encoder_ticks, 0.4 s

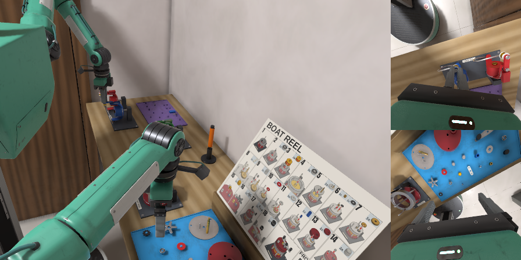R joints 69 53 -69 115 -100 98 -121, 517 -256 998, 0 0 -100, 0 -100 0, 110. L joints 24 124 -71 138 80 -40 -159, 214 514 935, 0 1 -100, 9 100 1, 8. Torso joints 680. Base. Camera 530 -764 1536, 9 86 -50, 100 -6 8
2835,2657,1258,3360,916,3167,670,110,2322,3454,1239,3621,2963,1592,234,8,680,0,0,2048

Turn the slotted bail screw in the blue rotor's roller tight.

2835,2656,1258,3359,916,3167,670,110,2318,3455,1242,3618,2972,1595,196,0,680,0,0,2048
